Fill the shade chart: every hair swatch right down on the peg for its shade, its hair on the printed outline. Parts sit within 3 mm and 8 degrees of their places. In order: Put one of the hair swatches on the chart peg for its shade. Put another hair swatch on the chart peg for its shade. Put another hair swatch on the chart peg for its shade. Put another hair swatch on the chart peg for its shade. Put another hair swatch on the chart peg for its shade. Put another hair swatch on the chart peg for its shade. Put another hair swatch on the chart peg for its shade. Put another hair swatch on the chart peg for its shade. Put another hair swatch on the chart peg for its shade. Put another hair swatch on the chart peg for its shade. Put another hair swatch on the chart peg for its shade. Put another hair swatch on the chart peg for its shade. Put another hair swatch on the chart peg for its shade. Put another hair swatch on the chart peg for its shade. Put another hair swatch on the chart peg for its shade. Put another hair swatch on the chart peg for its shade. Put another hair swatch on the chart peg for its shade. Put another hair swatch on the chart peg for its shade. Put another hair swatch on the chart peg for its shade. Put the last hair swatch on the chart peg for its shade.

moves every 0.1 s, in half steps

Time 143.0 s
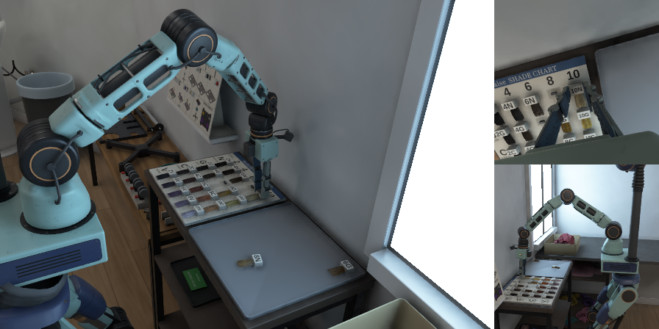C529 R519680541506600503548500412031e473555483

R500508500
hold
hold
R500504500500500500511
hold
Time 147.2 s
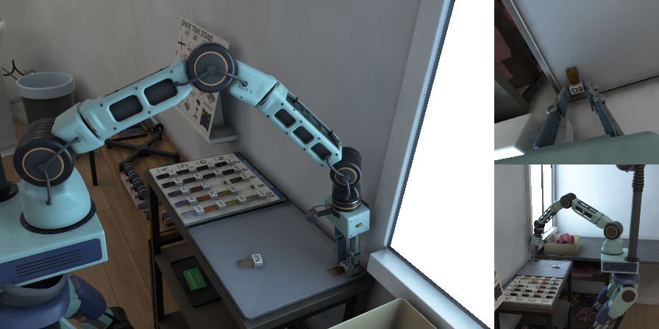C529 R571682465519598508459500591034e486563463

R500508500
hold
hold
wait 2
R500484500e494492506
R496466502e487480506
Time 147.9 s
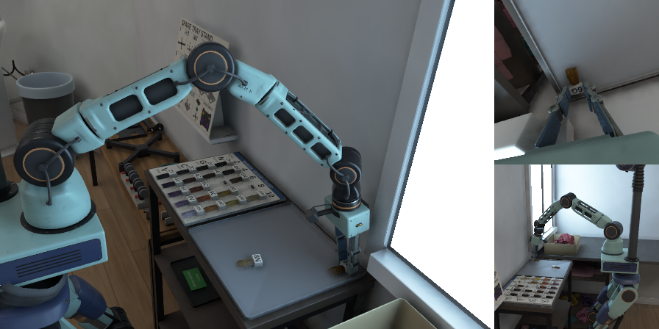C529 R571680465519598508459500591031e486563463

R488458516e481470512
R475466529500498500500e477466519
R456478553e468462530
R439486573e459458541
R425492592499498502500e453458551
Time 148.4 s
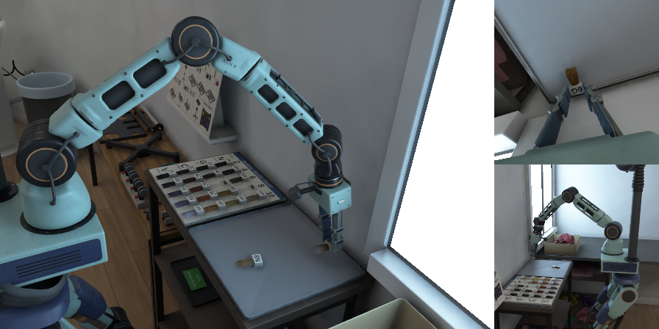C529 R560673478520598509459500591031e478553469

R417496602e449460553
R413500604499498502500e448466555
R412500606502496501500e446472554
R412500606
R412500606
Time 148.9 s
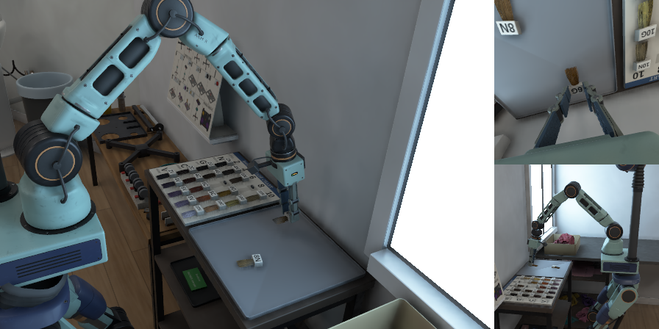C529 R536673506519598509457500590031e462543484

R412502606499498502500
R412502606499496502500
R410500605
R412500606502498501500
R412502606
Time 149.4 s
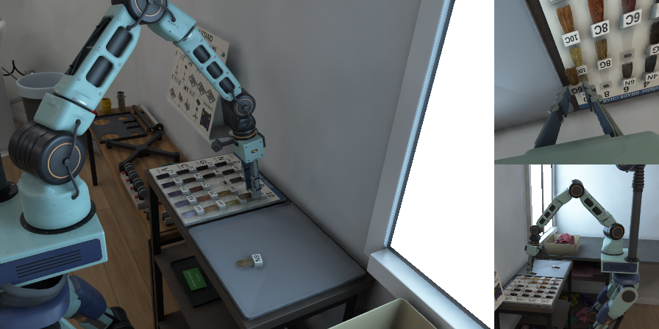C529 R511673534519598510455500589031e446541498

R414504602499496502500
R421504595
R431508582e447514545
R449508560
R464508544503498499500
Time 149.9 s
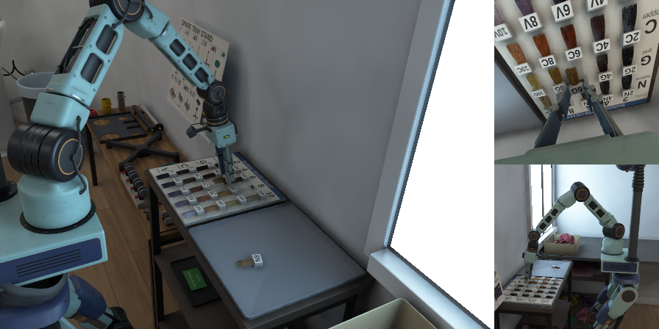C529 R492674555518598509453500588031e431544509

R480508525
R486508515
hold
R499502502
hold
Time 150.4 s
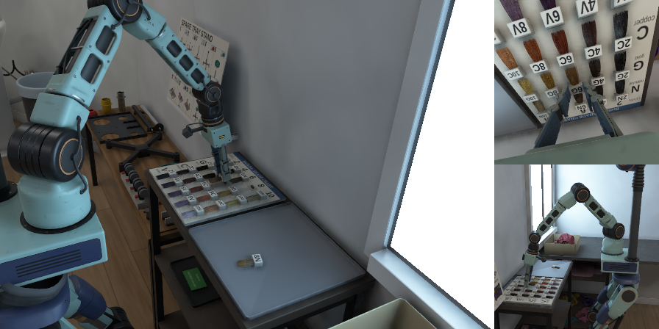C529 R490676558518598511452499588031e429545511

hold
hold
R504506498
R508512495500502500500
R508516495
R504514498
